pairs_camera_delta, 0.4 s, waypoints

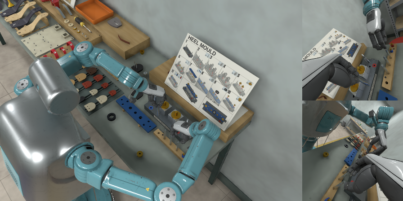R 121 166 1201, -6 58 81, -66 -63 41, 29, tips 15 24 124, 23 69 126, 7 69 125. L 31 17 1266, 9 62 78, -99 17 -2, 1, tips 15 -38 125, 24 -53 126, 7 -54 126. Base. Camera 1176, -1 -63 -78

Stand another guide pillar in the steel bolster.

R: position x=+1 y=+6 z=+9 rotation rx=+0.3 ry=+0.2 rz=+0.0 grip=+1 thumb thumb_x=+0 thumb_y=+0 thumb_z=+0 index index_x=+0 index_y=+0 index_z=+0 middle middle_x=+0 middle_y=+0 middle_z=+0 | L: position x=-6 y=-78 z=+24 rotation rx=-0.2 ry=-11.2 rz=-13.2 grip=-1 thumb thumb_x=+1 thumb_y=-7 thumb_z=-2 index index_x=-1 index_y=+4 index_z=-1 middle middle_x=+0 middle_y=+3 middle_z=-1 | base forward=+0 left=+0 turn_left=+0.0
